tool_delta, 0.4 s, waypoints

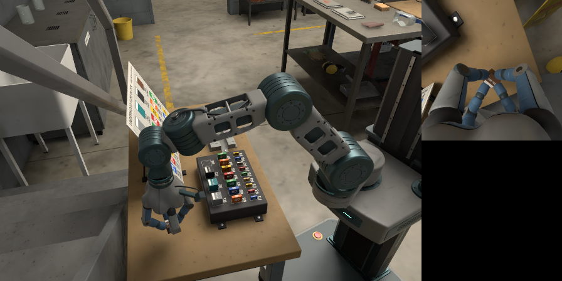R -142 677 514, 0 100 0, -91 0 -43, 22, tips 0 -21 155, 21 0 155, 0 20 154, -20 0 155. Base. Camera 745, -3 62 79, 100 5 0

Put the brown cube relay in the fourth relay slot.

R457457448499500454485t500518490i471500482m500472483r529500482
